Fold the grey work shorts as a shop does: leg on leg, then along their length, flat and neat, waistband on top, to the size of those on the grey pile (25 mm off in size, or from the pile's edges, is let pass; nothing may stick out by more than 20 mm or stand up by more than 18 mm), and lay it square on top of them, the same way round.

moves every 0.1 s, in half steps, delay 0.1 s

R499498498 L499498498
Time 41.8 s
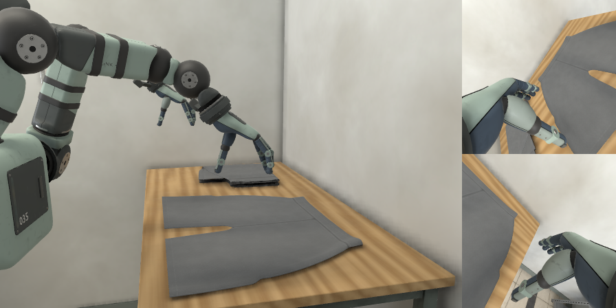C511 R506544434500600500600500505081t513490603i518589604m503590605r489590602e426485389 L458531537500600501400500495081t513510603i518411604m503411605r489410602e409478481

B500502500
B500508500
B499517500
B499525500
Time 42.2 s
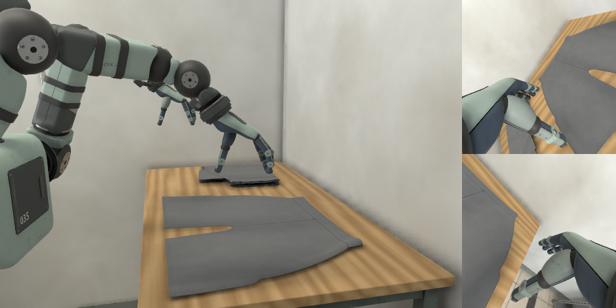C511 R506544435500600500600500505081t513490603i518589604m503590605r489590602e426485390 L458531538499600501400500495081t513510603i518411604m503411605r489410602e409478482

B499533500
B499539500
B498545500
B498551500
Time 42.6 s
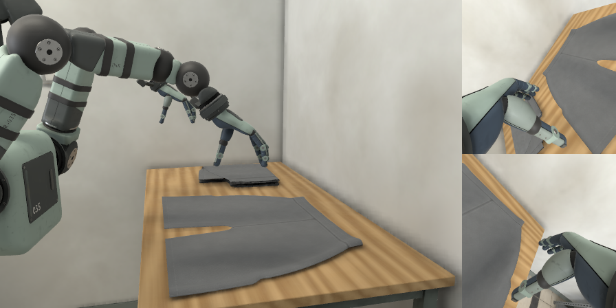C511 R505544451500600500600500505081t513490603i518589604m503590605r489590602e425485404 L457531554499600501400500495081t513510603i518411604m503411605r489410602e408478496

B498556500
B498559501
B498562501
B498563500
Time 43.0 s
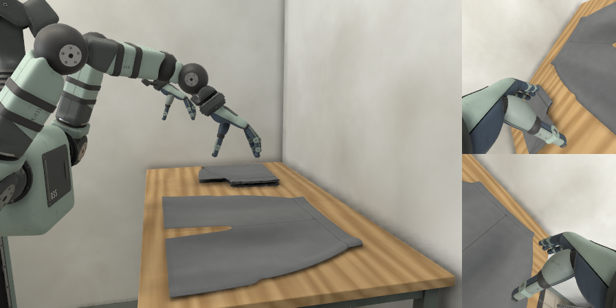C511 R503544476500600500600500505081t513490603i518589604m503590605r489590602e423485428 L454531579499600501400500495081t513510603i518411604m503411605r489410602e406478520

B497564500
B497563500
B498561500
B498558500
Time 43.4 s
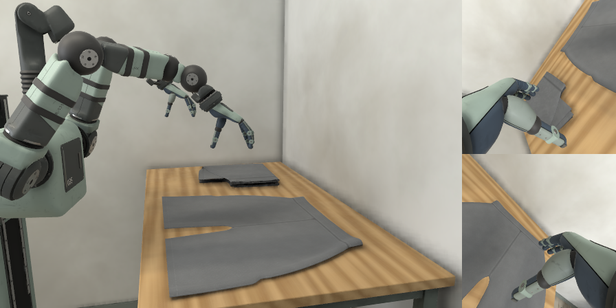C511 R500544504500600499600500505081t513490603i518589604m503590605r489590602e420485456 L452531607500600501400500495081t513510603i518411604m503411605r489410602e403478548

R499500496 L499498496 B498554500
B498550500
B498544500
B498537500
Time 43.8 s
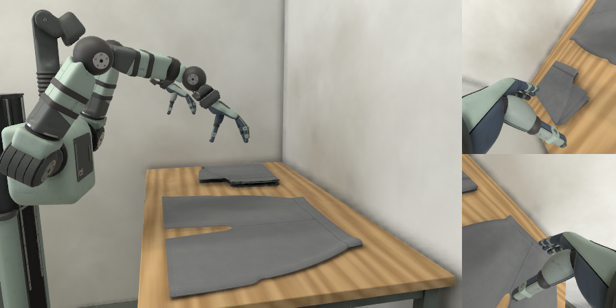C511 R498544527500600499600500505081t513490603i518589604m503590605r489590602e418485480 L450531631499600501400500495081t513510603i518411604m503411605r489410602e401478572

B499530501
B500523500
B500515500
hold
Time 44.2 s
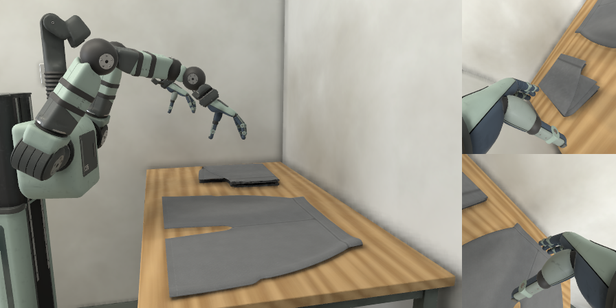C511 R497544540500600499600500505081t513490603i518589604m503590605r489590602e417485494 L449531643500600500400500495081t513510603i518411604m503411605r489410602e400478586

hold
hold
hold
hold
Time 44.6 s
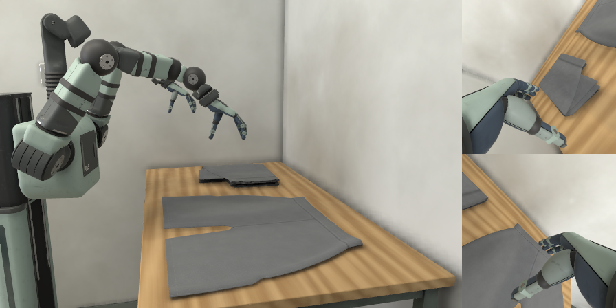C511 R497544539500600500600500505081t513490603i518589604m503590605r489590602e417485495 L449531643500600501400500495081t513510603i518411604m503411605r489410602e400478587

hold
hold
hold
hold
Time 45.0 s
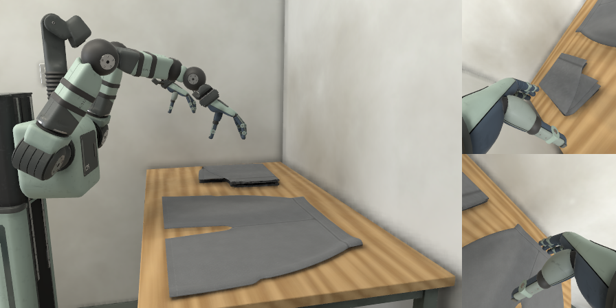C511 R497544540500600499600500505081t513490603i518589604m503590605r489590602e417485495 L449531644499600500400500495081t513510603i518411604m503411605r489410602e400478588

B500499501
B499494505
B497487512
B494478520
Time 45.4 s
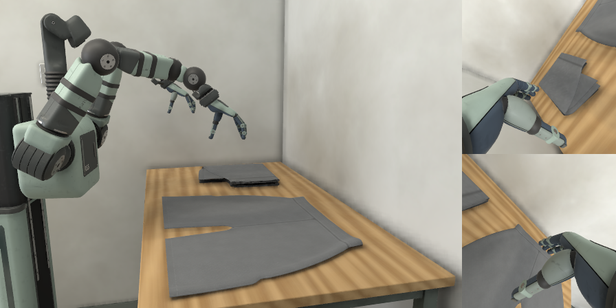C511 R497544541500600499600500507081t513490603i518589604m503590605r489590602e417485495 L448532643499600500400499494081t513510603i518411604m503411605r489410602e400478587

B493470528
B492463534
B490457540
B489451545
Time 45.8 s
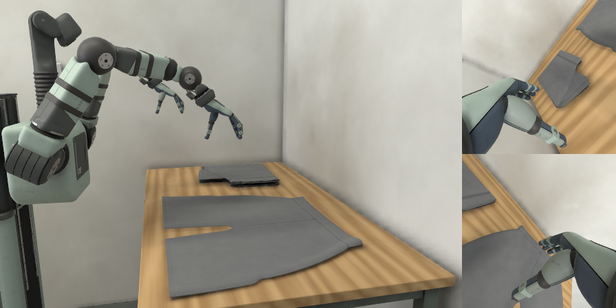C511 R494543538500600500599500515081t513490603i518589604m503590605r489590602e418485487 L435531636500600501401500485081t513510603i518411604m503411605r489410602e393478577

B489445551
B488441554
B487438557
B487435560
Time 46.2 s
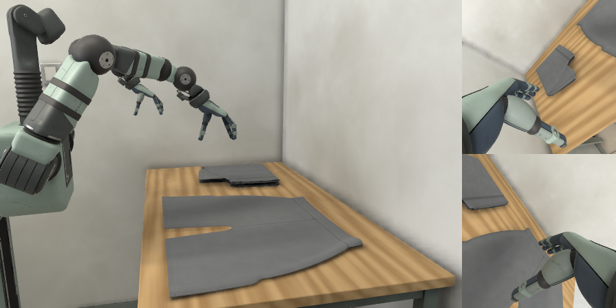C511 R489544535500600499595500531081t513490603i518589604m503590605r489590602e422485473 L415531622499600500405500469081t513510603i518411604m503411605r489410602e384478558

B487433562
B487431563
B486431563
B487433562
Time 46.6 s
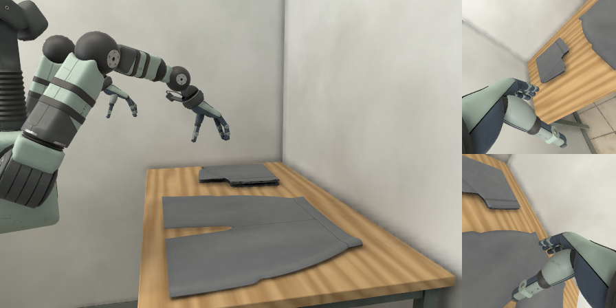C511 R483544530500600499587500548081t513490603i518589604m503590605r489590602e430485457 L395531602499600500412500452081t513510603i518411604m503411605r489410602e376478533

B487435561
B487437558
B488441554
B489446550
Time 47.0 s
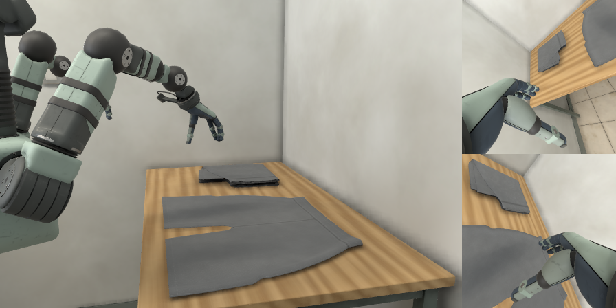C511 R479544524500600499577500564081t513490603i518589604m503590605r489590602e440485442 L379531579499600500423500437081t513510603i518411604m503411605r489410602e373478508

B490452545
B491458539
B492464533
B493471527
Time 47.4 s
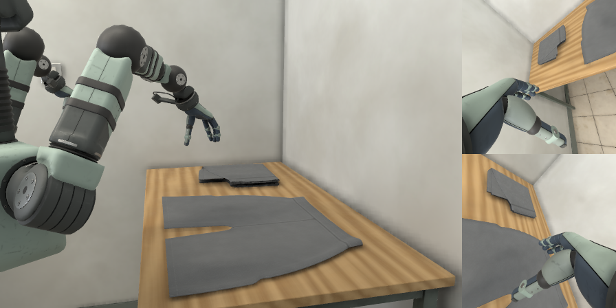C511 R477544519500600500568500573081t513490603i518589604m503590605r489590602e449485433 L371531560499600500432500427081t513510603i518411604m503411605r489410602e374478488

B495479520
B497487512
B498494506
hold
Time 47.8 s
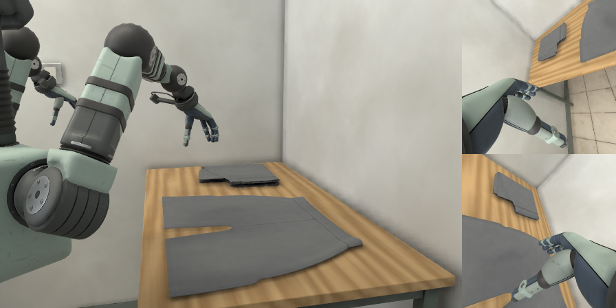C511 R477544517500600500564500577081t513490603i518589604m503590605r489590602e454485429 L368531552499600500436500423081t513510603i518411604m503411605r489410602e375478479

hold
hold
hold
hold
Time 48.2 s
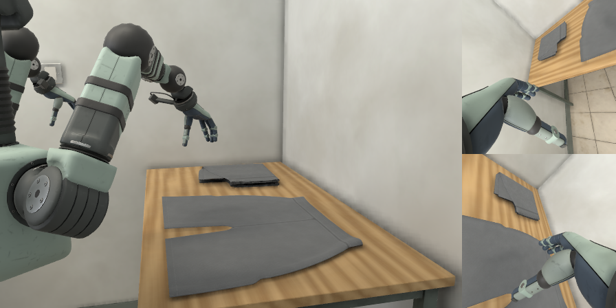C511 R476544518500600499564500577081t513490603i518589604m503590605r489590602e454485429 L367531553499600500436499423081t513510603i518411604m503411605r489410602e375478479

R513502489500498500500t500503501i500497501m500497500r500497500 L532504490500508500500t500497501i500503501m500503500r500503500e504498486
R527504482501494498500t500506501i500494501m500493500r500493500 L562512484502516499500t500494501i500506501m500507500r500507500e514498479
R537506477501494498500t500509501i500491501m500490500r500491500 L577514477502520499500t500491501i500509501m500510500r500510500
R540506475501492496500t500511500i500490500m500489500r500490500 L579514476502522499500t500489500i500510500m500511500r500510500e521504483
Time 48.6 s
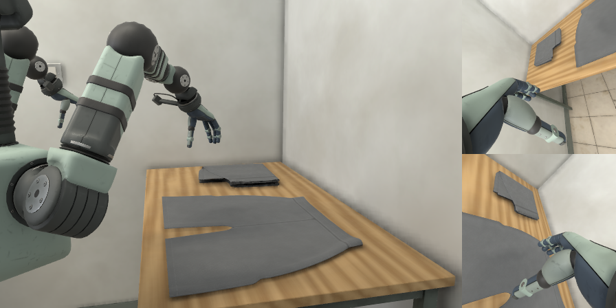C511 R480544516501600500562500579078t513494604i518584605m503585605r490585602e456485427 L376533551500600501430501429078t513506604i518416605m503415605r490415602e376478476

R542508476499492496500t500511500i500490500m500489500r500489500 L579516476502524499500t500489500i500510500m500511500r500511500e513502483
R542508474499492496500t500511500i500489500m500489500r500489500 L579516476503524497500t500489500i500511500m500511500r500511500
R545510473501490496500t500504500i500498500m500498500r500494500 L581518474503524497500t500496500i500502500m500502500r500506500e518506486
R549510472501490496500t501515499i500492500m500496500r500495500 L584518471502524499500t501485499i500508500m500504500r500505500e514504487
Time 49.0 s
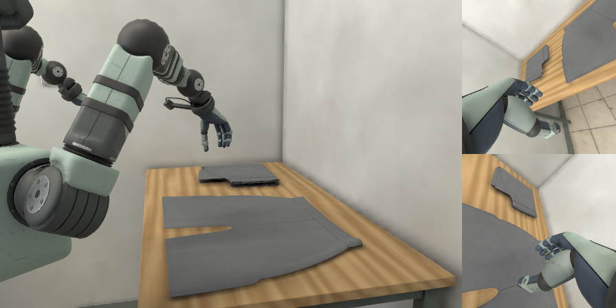C511 R489546511504600499557498582052t513507605i518571606m503572605r490572602e462484422 L394537546502600502418503442052t513493605i518429606m503429605r490428602e381479472

R554510469499490496500t500502500i500499500r500499500 L585518467502526499500t500498500i500501500r500501500e517506490
R554510467499490496500t500503500m500498500r500498500 L583520466501528496500t500497500m500502500r500502500e510504494
R554512467501488496500t499497500i500499500m500497500 L584522464501528496500t499503500i500501500m500503500e513506497
R554512467501488496500m500498500 L584520464503528497500m500502500e513504499
